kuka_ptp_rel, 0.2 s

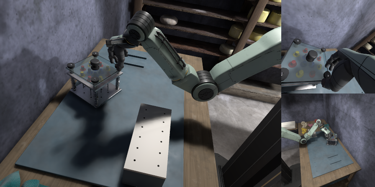R joints -10 37 97 -39 -109 44, 715 -7 1049, 4 -6 -100, 57 -82 7, 40, tips 19 27 148, 30 85 150, 8 86 150, -13 49 80. Torso joints 646. Base. Camera 547 664 1493, 5 -75 -66, -98 -17 12

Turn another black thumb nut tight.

PTP_REL {A1 1.48, A2 -1.94, A3 3.95, A4 5.27, A5 2.80, A6 -7.53}
GRIP(40.0)
